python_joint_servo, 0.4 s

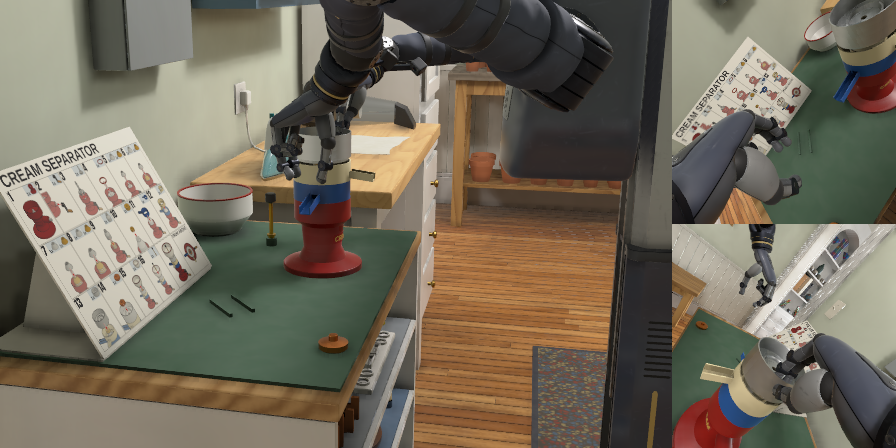R joints 52 85 -58 121 134 -38 -61, 444 -216 260, 19 41 -89, 32 83 45, 0, tips 15 40 124, 24 55 125, 7 55 126, -10 43 56, -22 42 51. L joints 123 47 -122 137 62 -53 74, 431 108 248, 0 0 -100, -89 45 0, 39, tips 15 -19 124, 23 -74 125, 6 -74 125, -10 -41 66, -21 -40 59. Torso joints 708. Base. Camera 156 1319 517, 18 -95 -27, -98 -19 0
right.servo_j([0.909, 1.480, -1.010, 2.114, 2.346, -0.661, -1.056])
right.gripper.move(0.000)
right.move_thumb(0.015, 0.040, 0.124)
right.move_index(0.024, 0.055, 0.125)
right.move_middle(0.007, 0.055, 0.126)
right.move_ring(-0.010, 0.043, 0.056)
right.move_little(-0.022, 0.042, 0.051)
left.servo_j([2.146, 0.820, -2.133, 2.395, 1.082, -0.930, 1.295])
left.gripper.move(0.039)
left.move_thumb(0.015, -0.019, 0.124)
left.move_index(0.023, -0.074, 0.125)
left.move_middle(0.006, -0.074, 0.125)
left.move_ring(-0.010, -0.041, 0.066)
left.move_little(-0.021, -0.040, 0.059)
torso.move(0.708)
base.move(0.000, 0.000, 0.000)

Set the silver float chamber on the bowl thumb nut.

right.servo_j([0.884, 1.481, -1.016, 2.113, 2.362, -0.633, -1.100])
right.move_thumb(0.017, 0.055, 0.118)
right.move_index(0.022, 0.047, 0.122)
right.move_middle(0.006, 0.046, 0.121)
right.move_little(-0.021, 0.041, 0.051)
left.gripper.move(0.040)
left.move_thumb(0.016, -0.020, 0.124)
